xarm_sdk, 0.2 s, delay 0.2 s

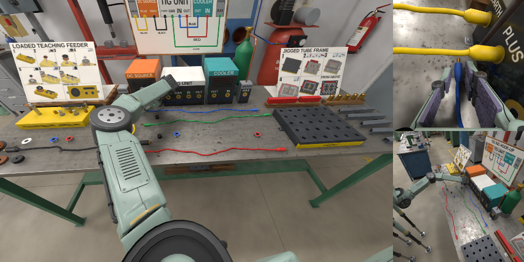R 959 62 26, 38 63 -68, 93 -28 26, 24. Base. Camera 234 -24 501, 68 -21 -70, -30 -95 0
arm.set_servo_cartesian([958.9, 62.0, 26.4, 159.5, -43.2, 87.6])
arm.set_gripper_position(169)
base.move(0.0, 0.0, 0.0)

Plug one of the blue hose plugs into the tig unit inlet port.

arm.set_servo_cartesian([959.3, 64.4, 25.1, 159.3, -43.2, 87.6])
arm.set_gripper_position(0)
base.move(-0.1, 0.0, 0.0)
